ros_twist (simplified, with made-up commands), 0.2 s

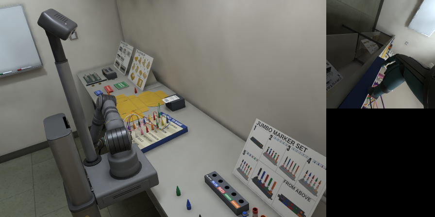R 110 477 40, 90 12 -42, -14 99 0, 44, tips 12 1 103, 13 80 103, 5 36 63. Base. Camera -124 -1073 981, 32 83 -45, 90 -42 -14

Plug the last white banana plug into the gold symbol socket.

twist: {linear: {x: -0.023, y: -0.042, z: 0.186}, angular: {x: -0.04, y: 0.17, z: 0.09}}
gripper: {position: 0.046}
thumb: {thumb_x: 0.005, thumb_y: -0.006, thumb_z: -0.004}
index: {index_x: 0.000, index_y: 0.000, index_z: 0.000}
middle: {middle_x: 0.000, middle_y: 0.000, middle_z: 0.000}
cmd_vel: {linear: {x: -0.002, y: -0.001}, angular: {z: 0.00}}
